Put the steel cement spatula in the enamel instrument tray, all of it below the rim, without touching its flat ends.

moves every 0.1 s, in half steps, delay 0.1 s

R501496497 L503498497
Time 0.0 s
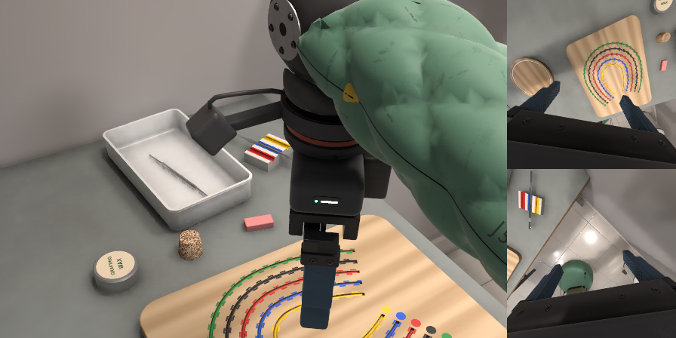C537 R552594492500600500511500599110e658554560 L514588337500600500511500599110e583552232

L502500510500502500500
R504496498 L503506527500504500500
L503512551500508500500
L504518573500510500491
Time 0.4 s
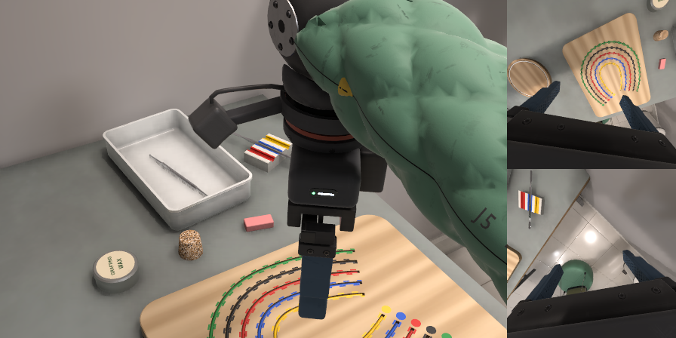C537 R553593492500600500511500599110e658554560 L514589341500600500513500599110e581552234

L505524590501512502500e456510568
L507526593501514502493e454510578
L506524596500516500500e456514579
L505526594502514499493e458514582
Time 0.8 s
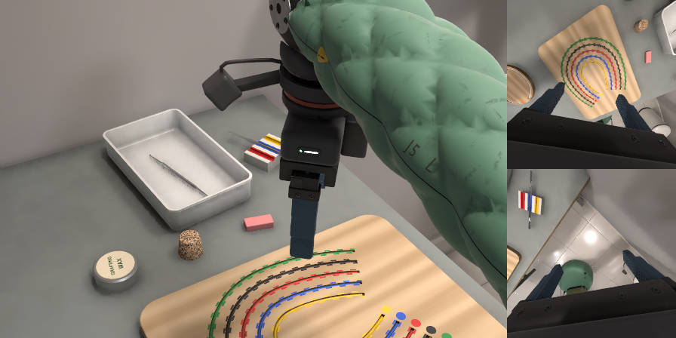C537 R552594492500600500511500599110e658554560 L515595362500600499523501597094e573553247

L507526593502514499500
L507524593501514502492
L506528596501514502500
R501498497 L505528594501514502493
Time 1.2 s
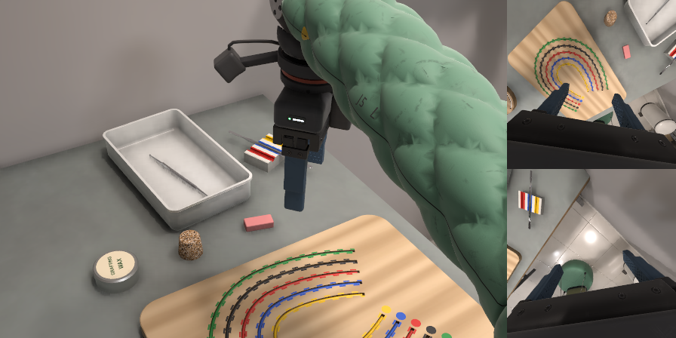C537 R553593492500600500511500599110e658555560 L516601383500600500534500594079e565556264

L507530593500514500500e471518592
Re488500497 L506532592500514500492e479516595
L506532592501516502500e478522593
L507540593503516501493e482530596
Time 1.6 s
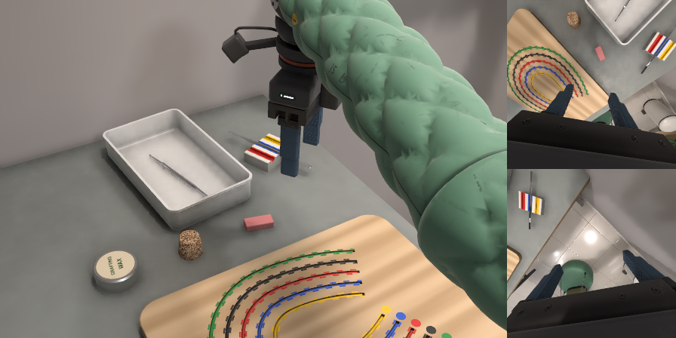C537 R553594492500600500511500599110e658553560 L517609404500600499544501590064e559558283

L504534592503514501500
L506542587501514502493
L504542588501514502500
L506548587500514500494e497532602
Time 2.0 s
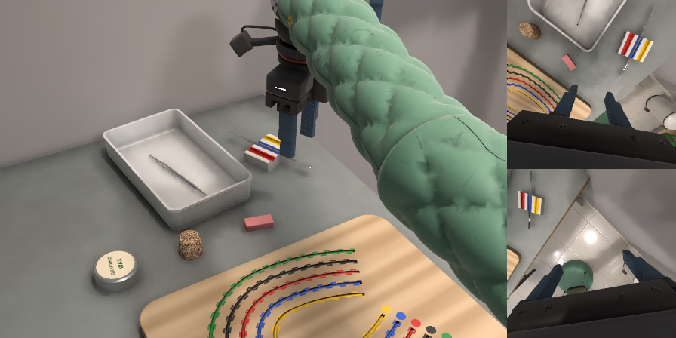C537 R552594493500600500511500599110e658554560 L517618425500600500554500584050e556563302

L505550579500512500500e501532596
L504548573501508502500e504532588
L505538555503504501500e504528573
L505528540
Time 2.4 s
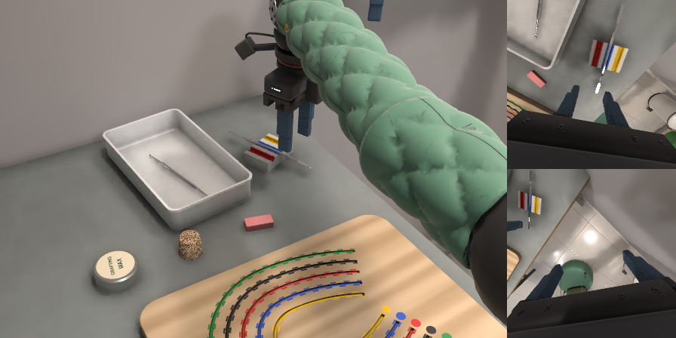C537 R552594493500600500511500599110e658554560 L518630443500600499560500580044e556569320

L503514521
L503504507501500502500
hold
hold
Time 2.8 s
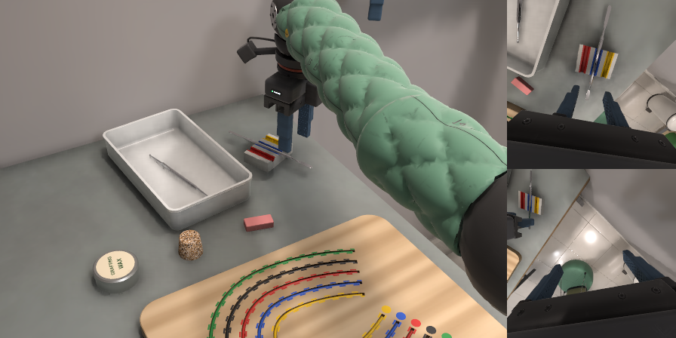C537 R552594492500600500511500599110e658554560 L518633447500600500561500579044e557571326

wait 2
L501496497
L502494495
hold
L503494497
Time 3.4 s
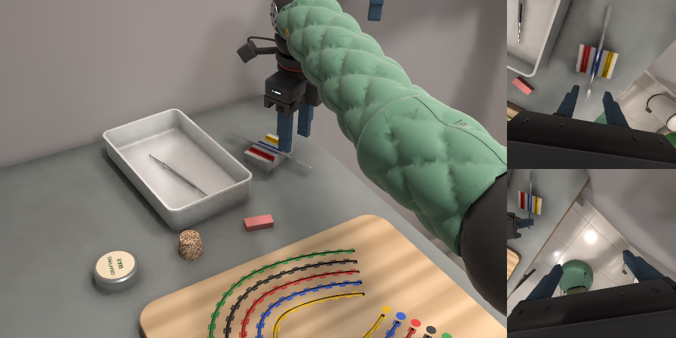C537 R552594492500600500511500599110e658554560 L518633447500600500561500579044e557571326

hold
hold
L493510503500500500492
L485524507500500500485
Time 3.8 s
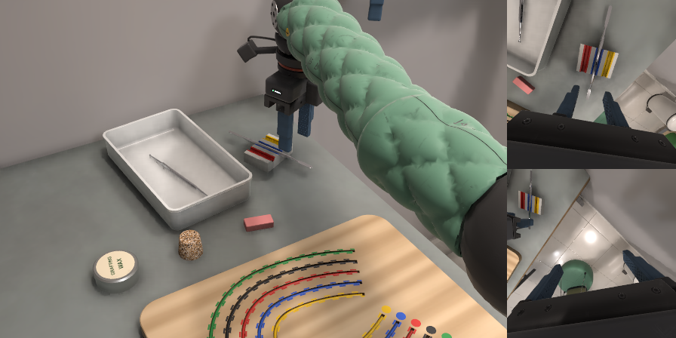C537 R552594492500600500511500599110e658554560 L518633447500600500561500579044e557571326

L489532505
L496530502500500500493
L500524500
L502516499
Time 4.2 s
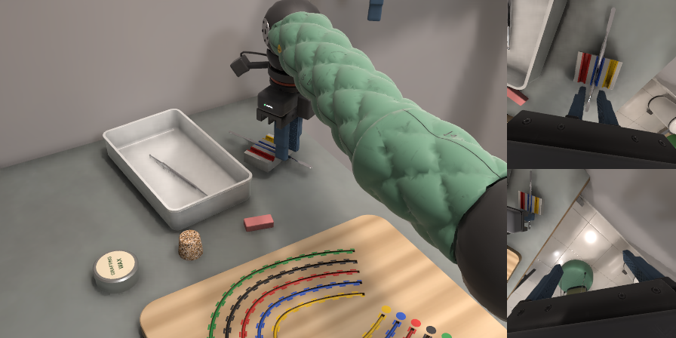C537 R552594492500600500511500599110e658554560 L516640448500600500561500579022e557575328

hold
hold
L502496499501500502478
hold
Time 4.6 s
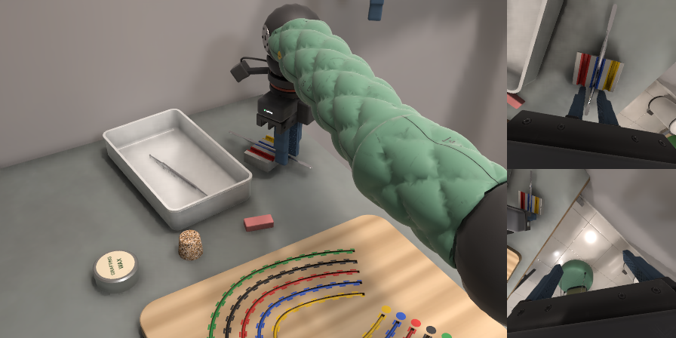C537 R552594492500600500511500599110e658554560 L516642449500600500561500579012e558576329

hold
hold
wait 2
L501476497
L496456495500502500500e500484515
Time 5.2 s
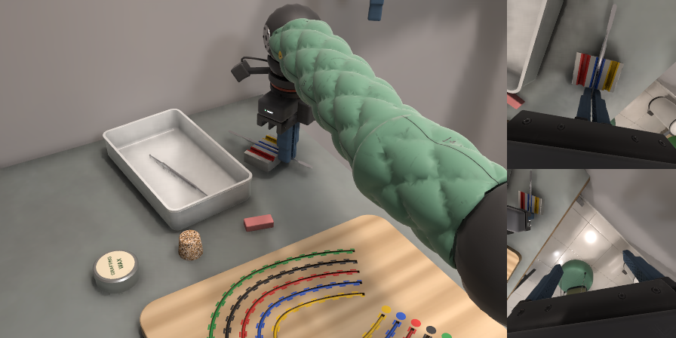C537 R552594492500600500511500599110e658554560 L516642449500600500561500579005e558576329

L474440485500510500500e499474513
L449440475500520500500e499476513
L424460468500524500500e501486522
L406484465500524500500e503494531
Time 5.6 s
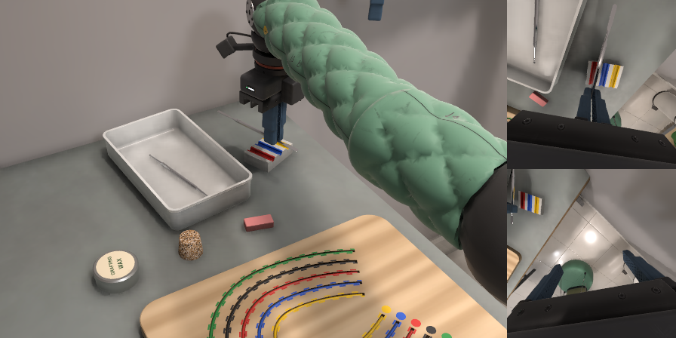C537 R553594492500600500511500599110e658553560 L507630445500600500569500573005e557570328

L409498468500522500500
L415500472501520502500
L436498478501516502500
L458498484501510502500
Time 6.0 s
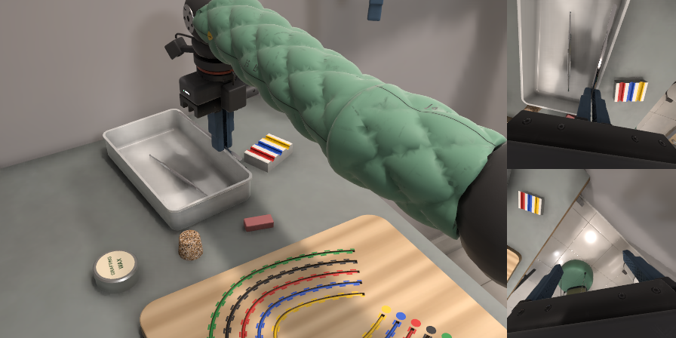C537 R552594493500600500511500599110e658554560 L487630439501600500580499561005e557569332

L481496491501506502500
hold
L501498497
hold
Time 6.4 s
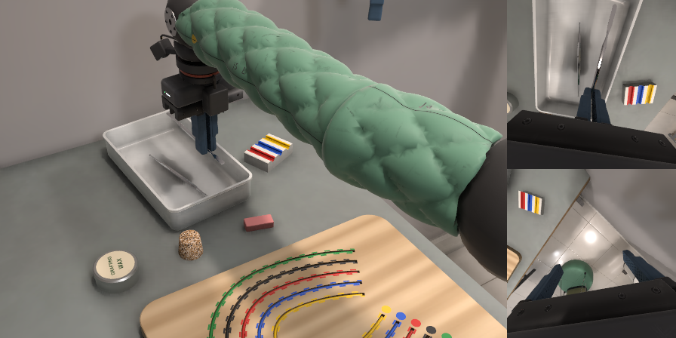C537 R552594492500600500511500599110e658554560 L483630438500600500582500557005e558569333

hold
hold
L504496500
hold
hold
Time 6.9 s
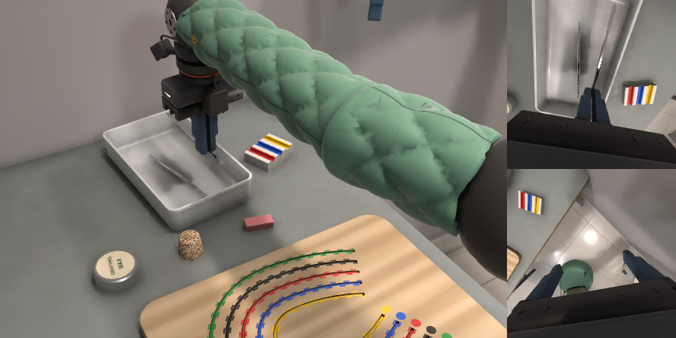C537 R552594492500600500511500599110e658554560 L483630438500600500582500557005e558569334

hold
L501510497
L501526497
L502538499e507522534
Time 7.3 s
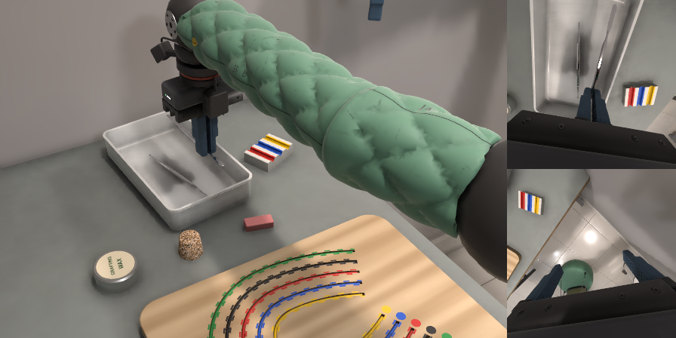C537 R552594492500600500511500599110e658554560 L483632438500600500582500557005e558570334

L502540499e508526533
L501534497e508528532
L503530497
L503520497
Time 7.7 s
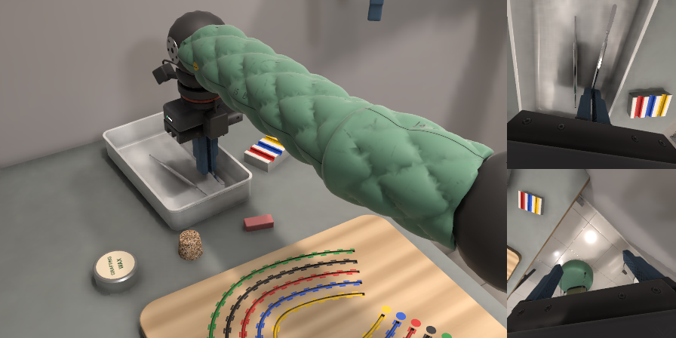C537 R552594492500600500511500599110e658554560 L483641438500600500582500557005e558574335

L502510499
L502504499
hold
hold
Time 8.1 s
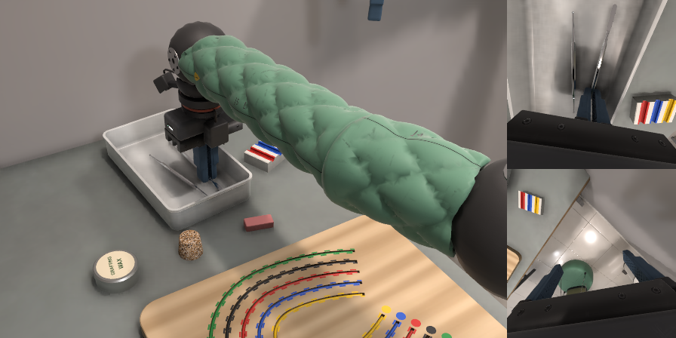C537 R552594492500600500511500599110e658554560 L483644438500600500582500557005e559576336

L503496497500500500510
L503496497500500500509
hold
hold
L501492497
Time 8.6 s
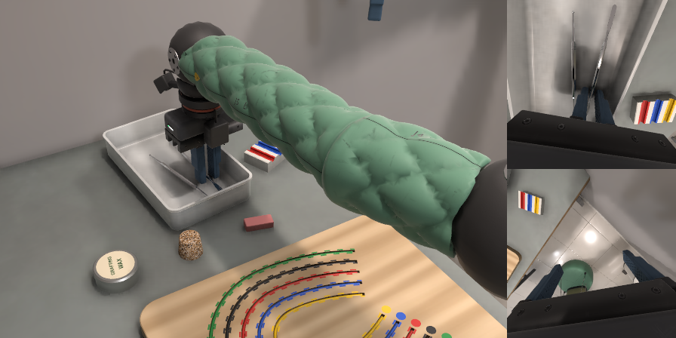C537 R552594492500600500511500599110e658554560 L483644438500600500582500557014e559576335

L501478497
L504458498
L504432498
L505412496500500500519
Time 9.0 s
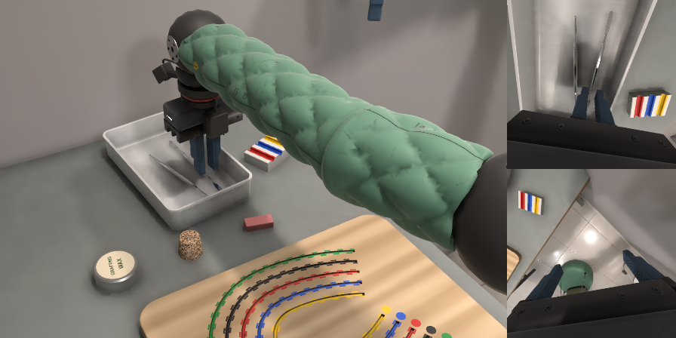C537 R552594492500600500511500599110e658554560 L483638438500600500582500557014e558574335

L515406489e499458503
L528406483500500500540e497456488
L546422471500500500540e495472465
L560438462500500500540e493482450
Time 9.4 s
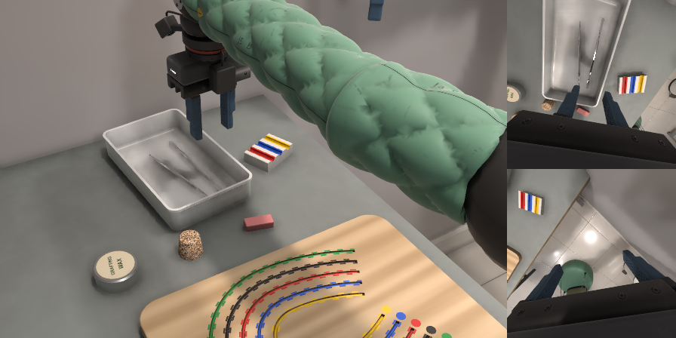C537 R552594492500600500511500599110e658554560 L487618436500600500582500557054e557564330

L556458464500500500540e495490460
L547472472499500498528e499498474
L527488486e497504497
hold
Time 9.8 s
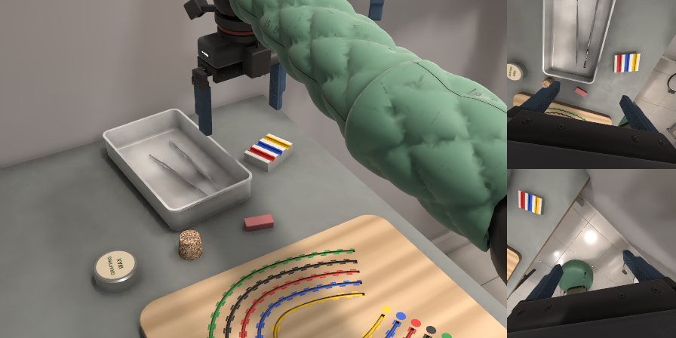C537 R553594492500600500511500599110e658553560 L498610429499600500582501557110e556559316

hold
hold
hold
hold
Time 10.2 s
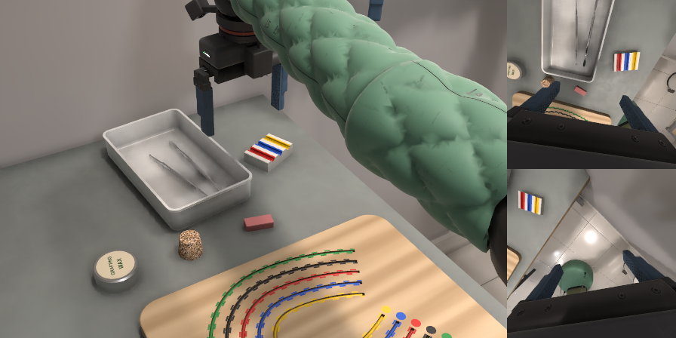C537 R552594492500600500511500599110e658554560 L498611429500600500582500557110e556559315

hold
hold
L502496499
hold
hold
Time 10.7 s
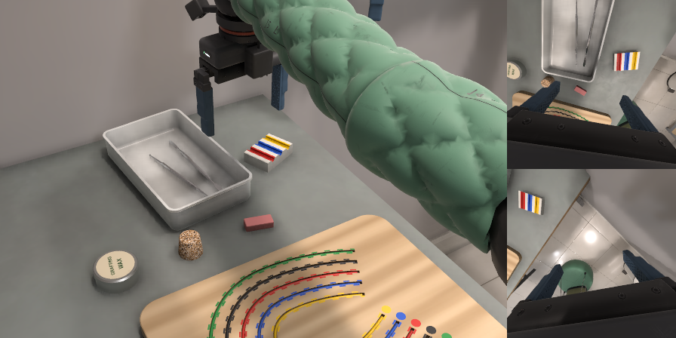C537 R552594492500600500511500599110e658554560 L498611429500600500582500557110e556559315

hold
hold
hold
hold
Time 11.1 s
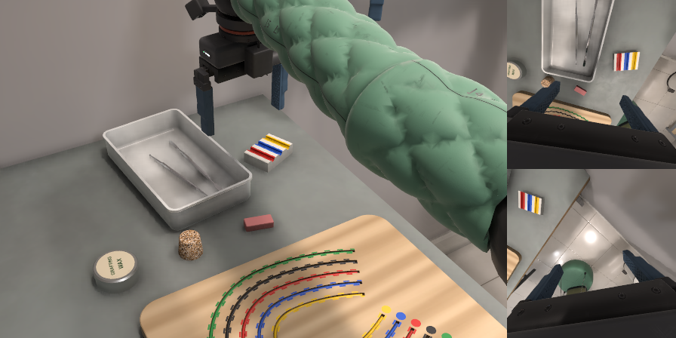C537 R552594492500600500511500599110e658554560 L498611429500600500582500557110e556559315

hold
hold
hold
hold
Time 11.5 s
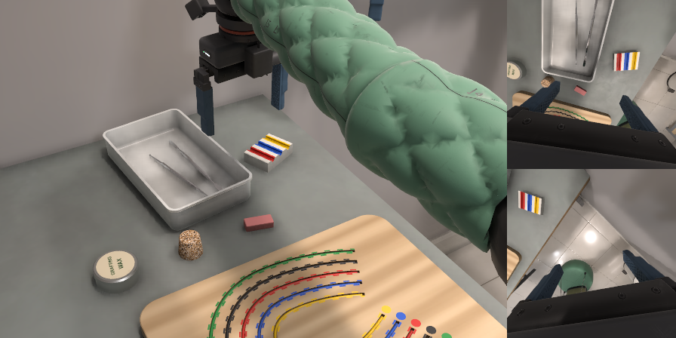C537 R552594492500600500511500599110e658554560 L498611429500600500582500557110e556559315

done
